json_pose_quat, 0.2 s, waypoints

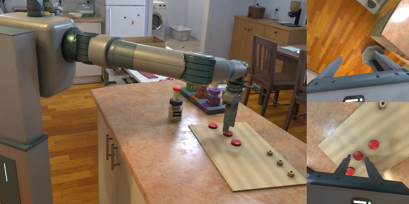R 358 -745 47, 0 0 -100, -99 16 0, 56. L 457 311 306, 0 0 -100, 0 -100 0, 128. Base. Camera -928 -935 668, 85 36 -39, 41 -91 5
{"right": {"position": [0.358, -0.745, 0.047], "rotation": [0.000, -0.647, 0.763, 0.001], "gripper": 0.056}, "left": {"position": [0.457, 0.311, 0.306], "rotation": [0.000, 1.000, 0.000, 0.000], "gripper": 0.128}, "base": [0.000, 0.000, 0.000]}

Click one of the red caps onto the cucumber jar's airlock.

{"right": {"position": [0.355, -0.746, 0.041], "rotation": [0.000, -0.647, 0.762, 0.000]}, "left": {"position": [0.458, 0.311, 0.306], "rotation": [0.000, 1.000, 0.000, -0.001]}}
